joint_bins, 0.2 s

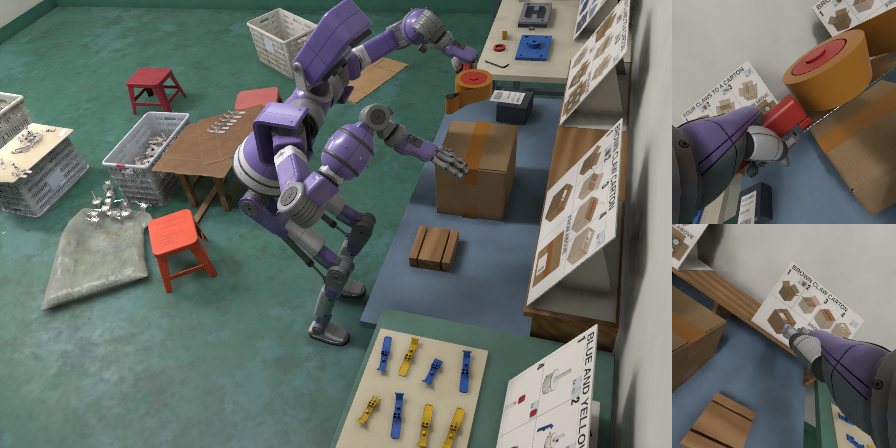R joints 118 65 -53 122 69 -92 50, 514 -252 311, 14 0 -99, 99 -1 14, 30, tips 55 104 74, 27 143 97, 4 153 102, -17 145 98. L joints 122 62 -59 120 69 -90 52, 523 228 312, 14 -1 -99, -99 2 -14, 0, tips 47 -73 96, 19 -34 104, 6 -33 71, -9 -28 72. Torso joints 337. Base. Camera 847 -1472 1326, -34 66 -67, 93 34 -14

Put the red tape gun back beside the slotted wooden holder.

128 128 128 128 128 128 128 79 128 128 128 128 128 128 128 128 128 128 128 128 128 128 128 128 128 128 128 0 128 128 128 128 128 128 128 128 128 128 128 128 128 128 111 128
